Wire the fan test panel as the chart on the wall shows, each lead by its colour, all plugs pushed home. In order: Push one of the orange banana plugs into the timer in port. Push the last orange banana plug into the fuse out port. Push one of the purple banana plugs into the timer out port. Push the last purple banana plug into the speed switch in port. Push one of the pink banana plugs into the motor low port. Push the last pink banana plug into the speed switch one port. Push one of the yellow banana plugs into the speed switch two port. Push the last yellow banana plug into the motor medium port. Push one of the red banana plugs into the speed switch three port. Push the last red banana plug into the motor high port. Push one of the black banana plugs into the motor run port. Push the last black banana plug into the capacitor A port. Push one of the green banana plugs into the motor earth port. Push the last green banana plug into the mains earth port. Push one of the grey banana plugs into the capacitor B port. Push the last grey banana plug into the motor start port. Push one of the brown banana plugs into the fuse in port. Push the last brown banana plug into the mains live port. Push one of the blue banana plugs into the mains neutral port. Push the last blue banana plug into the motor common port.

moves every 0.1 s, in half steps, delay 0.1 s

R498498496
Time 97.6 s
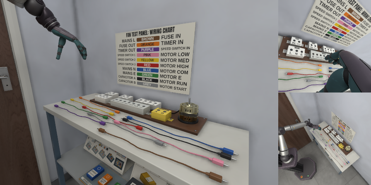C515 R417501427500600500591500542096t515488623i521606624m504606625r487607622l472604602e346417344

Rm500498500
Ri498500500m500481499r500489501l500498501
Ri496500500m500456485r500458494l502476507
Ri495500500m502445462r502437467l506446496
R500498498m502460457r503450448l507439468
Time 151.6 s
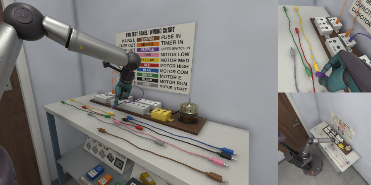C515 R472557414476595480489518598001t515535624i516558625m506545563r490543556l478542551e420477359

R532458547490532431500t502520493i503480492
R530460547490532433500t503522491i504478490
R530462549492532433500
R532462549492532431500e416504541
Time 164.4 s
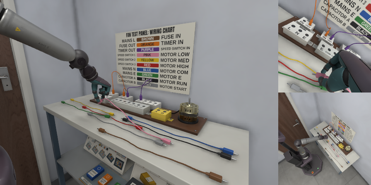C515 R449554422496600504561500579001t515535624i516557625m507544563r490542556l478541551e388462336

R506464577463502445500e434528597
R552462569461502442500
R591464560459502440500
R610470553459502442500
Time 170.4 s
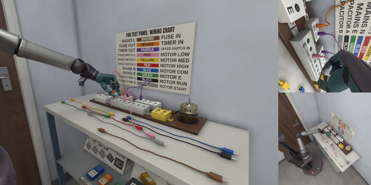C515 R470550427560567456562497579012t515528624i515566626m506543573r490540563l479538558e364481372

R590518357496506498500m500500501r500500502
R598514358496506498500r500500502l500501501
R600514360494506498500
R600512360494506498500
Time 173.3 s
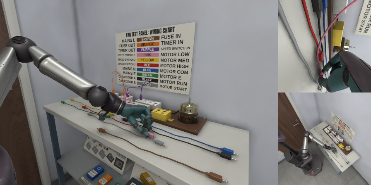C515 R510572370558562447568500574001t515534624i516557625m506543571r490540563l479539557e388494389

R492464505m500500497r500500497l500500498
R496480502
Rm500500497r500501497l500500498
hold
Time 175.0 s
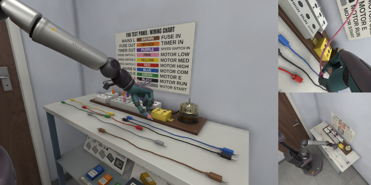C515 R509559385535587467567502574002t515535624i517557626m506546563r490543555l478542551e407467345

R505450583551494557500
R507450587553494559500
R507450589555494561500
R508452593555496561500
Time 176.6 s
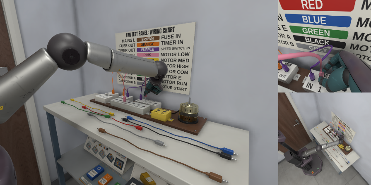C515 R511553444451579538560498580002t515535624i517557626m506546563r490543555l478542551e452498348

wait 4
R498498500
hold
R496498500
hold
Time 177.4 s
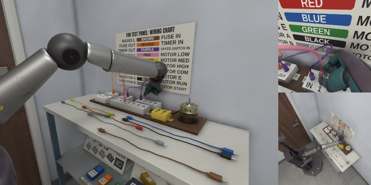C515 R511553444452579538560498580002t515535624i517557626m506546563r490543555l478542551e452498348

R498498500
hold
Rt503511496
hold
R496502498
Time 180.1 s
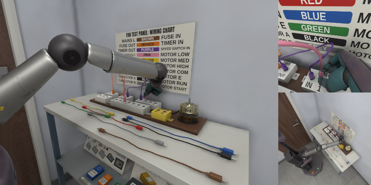C515 R511555444452579538560498580002t516534624i517556625m506546563r490543555l478542551e452498348

R498514498
hold
hold
hold
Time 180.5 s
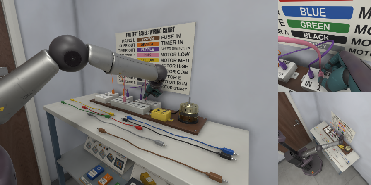C515 R511557444452579538560498580002t516534624i517556625m506546563r490543555l478542551e453499348

R498508500t501516495i502485494r500500501l501500501
R498512500t502525490i503476489m500499501r500499501
Rt502530487i504471485
Rt503530487
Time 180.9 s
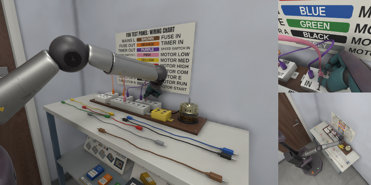C515 R511558444452579538560498580001t516535624i518556625m506545563r490543556l478542551e453499348

Rm500500499r500501499
hold
hold
R496510498
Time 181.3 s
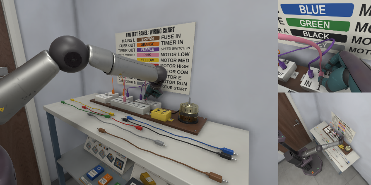C515 R511558444452579538560498580000t516535624i517556625m506545563r490543556l478542551e453499348

R496516498
R496520498
R496522498
R496526498
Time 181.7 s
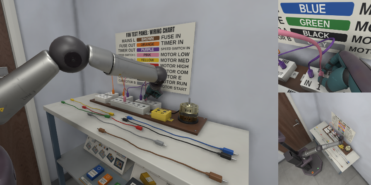C515 R511558444452579539560498580000t517535624i517556625m506545563r490543556l478542551e453500348

R496528498
hold
hold
R496508498t500522491i503477489
R498498498t500508498i501492498
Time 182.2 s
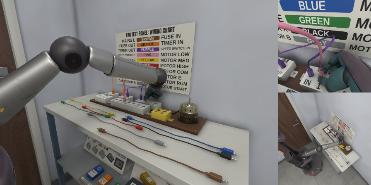C515 R511560444452579539560497580000t517535624i517556625m506545563r490543556l478542551e454500348

R498494498t500499500i499501500
R498488498t500497500i499503500
R501474492t500495499i499505499
R505454486t499493500i499508499m500499505r500498503l500498504
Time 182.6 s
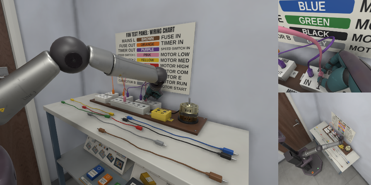C515 R511559444452579538560498580004t517533624i517558626m506545563r490543556l478542551e453500348

R510430479t498496500m500499504r500499503l500499503
R510414471498500498500i499504500m500499508r500498506l501498505
R496402457491500487500r500499503l500500503
R474402448480500474500m500501504l500500502
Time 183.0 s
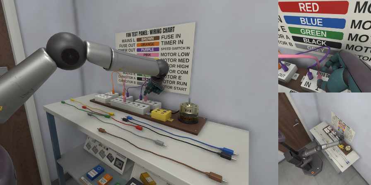C515 R513550441452579538560498580012t516528624i516566625m506543568r490542560l478540555e452497347

R442434447467500459500m500500502r500500502l500500502
R418474449458502448500m500500502
R404506452453502442500m500500502r500500502
R400520451451500440500m500500502r500500502l501500501
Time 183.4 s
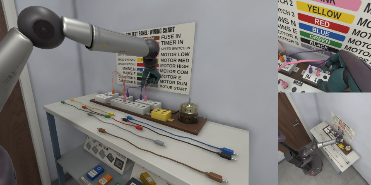C515 R506538432469592525561499580012t515528624i516566625m506543572r490541563l478540558e437481344

R398524451449500437500r500500502
R398526453449500437500
R399528461451500438500r500499501l500499501
R400532472453500440500
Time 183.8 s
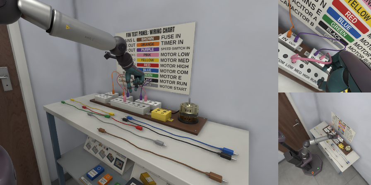C515 R491543423504600497561500579012t515528624i515566625m507543574r490541565l479540559e412468343

R403540490453500442500
R405546504453500442500
R406558516453500440500
R406568522453500438500
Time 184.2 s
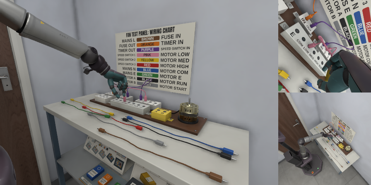C515 R477548418533591474561501579012t515528624i515566625m507543574r490540566l478539560e394465345

R422576522462500449500
R446582518475498464500
R473576508488500481500
R490566501
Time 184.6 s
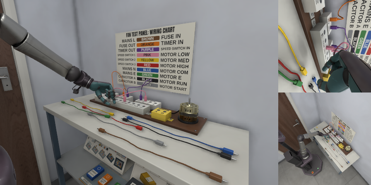C515 R463561421560565453561500579012t515528624i515566625m507543574r490540566l478539560e385470360

R496548498
R500536498
R500522498
hold
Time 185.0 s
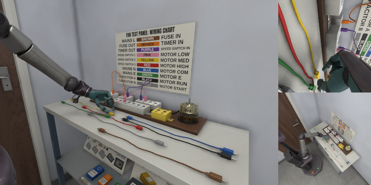C515 R462570422562562452561500579012t515528624i515566625m507543574r490540566l478539560e383474368

hold
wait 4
R502498496
hold
hold
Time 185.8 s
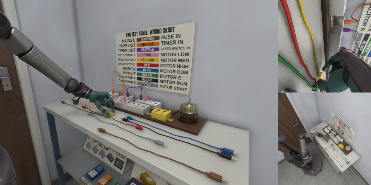C515 R462572422562562452561500579012t515528624i515566625m507543574r490540566l478539560e383475369

hold
R502504496t500501500
R502508496t500504500i500497500
R502508496
R500506496i500497500
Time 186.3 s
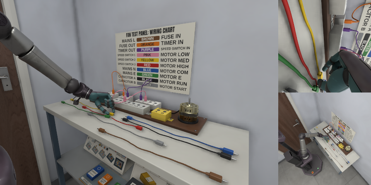C515 R462572421562562452561500579011t515529624i516566625m507543574r490540566l478539560e383475369

Rt500503500i500497500
Ri500497500
Rt500503500i500496500
Rt500504500i500496500
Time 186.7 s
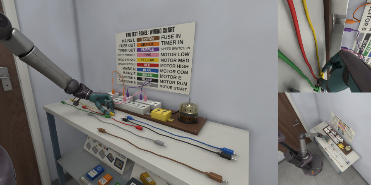C515 R462573421562562452561500579006t515532624i516562625m507543574r490540566l478539560e383475369

Ri500496500
Rt501504500i500496500
Ri501496499
Rt502509497i502491497m500500498r500500498l501501498
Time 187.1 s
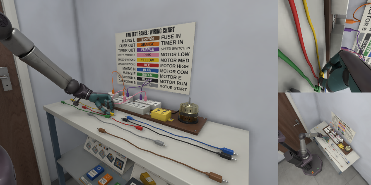C515 R462573421562562452561500579002t514534625i516559626m507543574r490540566l478539560e383475369

R500494498t502514495i502487495m500500497r500500497l501500497
R498484500m500500497r500500497l501500497
R494470501m500500497r500500497l501500497
R492456505t502513496m500500497r500500497
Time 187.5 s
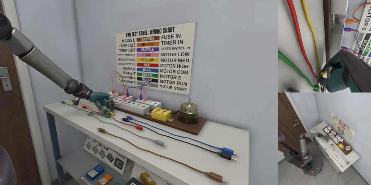C515 R462572421562562452561500579000t514535624i516557625m507543572r490540563l479539557e383475369

R492456505m500500497r500500497l500500498
R494470503m500500497r500500497l500500498
hold
Rm500500497r500501498l500501498
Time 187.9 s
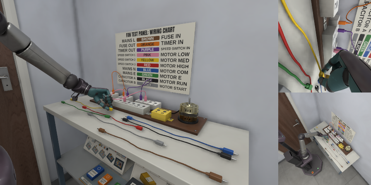C515 R461567422562562452561500579000t514535624i516557625m507543568r490540560l479539555e383473365

hold
Rm500500497r500501498l500501498
R504496494
R530488478507498509500
R560474459516498519500m500501499r499502499l500501499
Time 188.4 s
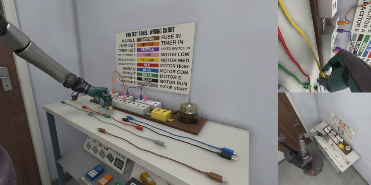C515 R461565422562562452561500579000t514535624i516557625m507544564r491541557l478541552e383473365

R596460432527500532500
R617452418533500541500
R617452418533500541500
R609452425531498537500
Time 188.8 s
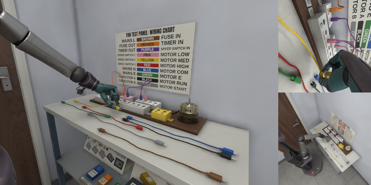C515 R474561414551576460561501579001t514535624i516557625m507545563r490542556l478542551e390467353

R600456432529498533500
R596458436530498531500e555496444
R596460436528500530500e556502457
R594460436528498530500e559506467
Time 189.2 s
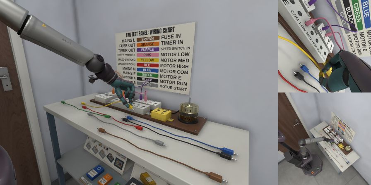C515 R491555403533591474561500579001t514535624i516557625m507545563r490542556l478542551e400465341

R602458434529498535500e577514468
R610456431535498539500e597524466
R605456467540498546500e614538476
R585462521544498550500
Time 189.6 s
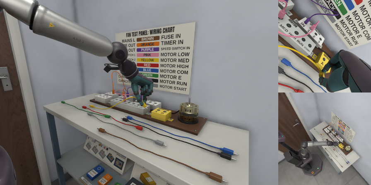C515 R507548393514598489561500579001t514535624i516557625m507545563r490542556l478542551e412467336

R555472585546496552500
R531482627544498552500
R515488650542498550500
R507490659540498550500
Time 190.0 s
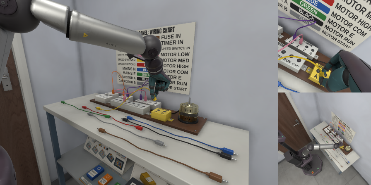C515 R518543403484598514560498580001t514535624i516557625m507545563r490542556l478542551e433476337

R503500655538498545500
R504516641535500543500
R501536606527500532500
R501552564
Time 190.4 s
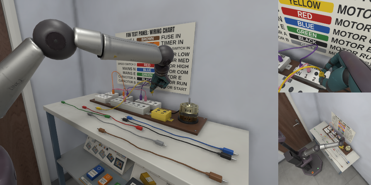C515 R518543430458584534560498580001t514535624i516557625m507545563r490543556l478542551e449493346

R498554526509502509500
R497546508504502502500
R498532500
hold
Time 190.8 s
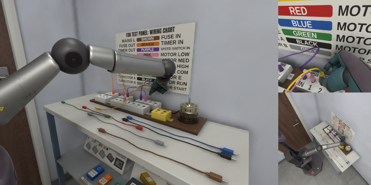C515 R518551439451578540560497580001t514535624i516557625m507545563r490543556l478542551e454501349

hold
R498500498
R498500498
hold
hold
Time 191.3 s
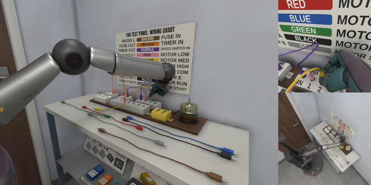C515 R518553439451578540560497580001t514535624i516557625m507545563r490543556l478542551e454501349

hold
R496498500
hold
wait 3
R498502500496500504500
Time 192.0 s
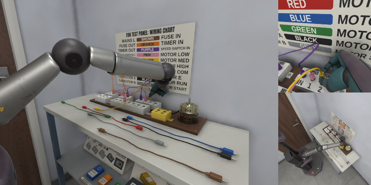C515 R518553439451578540560497580001t514535624i516557625m507545563r490543556l478542551e454501349

R498506500494500505500
R498512500494500505500
R498512500
R498514498
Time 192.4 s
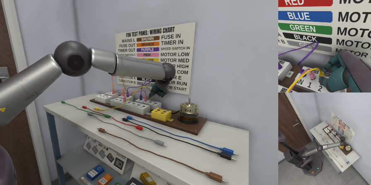C515 R518555439449578538560501580001t514535624i516557625m507545563r490543556l478542551e454502350

R498514498
R498510498
hold
hold
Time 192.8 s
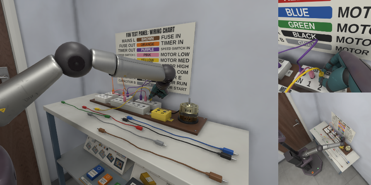C515 R518556439449578537560501580001t514535624i516557625m507545563r490543556l478542551e455503350

hold
R498508500t503521492i503481492r500500501l500500501
R498510500t505530487i506472486
R498510500t505531486i506471485r500501500
Rl501500500
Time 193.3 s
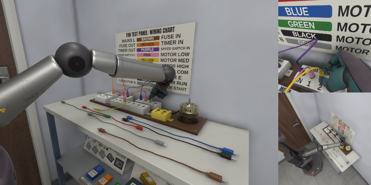C515 R518557439449578537560501580000t514536624i516557625m507545563r490542557l478542552e455503351

R498504498
hold
hold
R498510498
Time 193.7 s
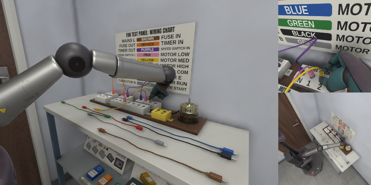C515 R518558439449578537560501580000t514536624i516557625m507545563r490543556l478542551e455504351

R496516498
R496520498
R496524498
R496526498
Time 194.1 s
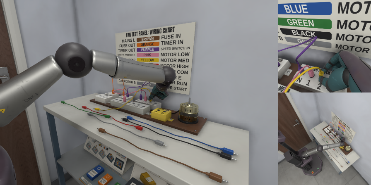C515 R518558439449577538561501580000t515536624i516557625m507545563r490543556l478542551e455504350

R496528500
R496522500
hold
hold
R496508500t501516494i503484494
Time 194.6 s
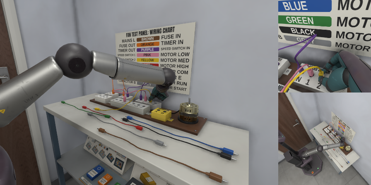C515 R518560439450577538561500580000t516536624i516557625m507545563r490543556l478542551e456504350

R498498500t499500500i500499500
R498494500t500498500i499502500
R500488498t500496500i499504500
R503474490t500494500i499507500m500500502r500499502l500499501
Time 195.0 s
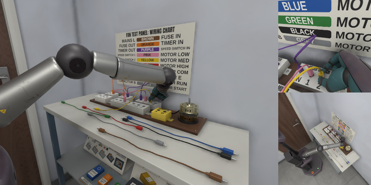C515 R518559439449577537560501580003t516534624i516559625m507545563r490543556l478542551e456504350

R508456481t500493500i499507500m500499505r500498505l500498504
R511436469t500496500i499504500m500499504r500499504l500499503
R504424458500498500500t499499500i499501500m499499507r500497504l501498503
R467434439502494502500r500498504l501499504
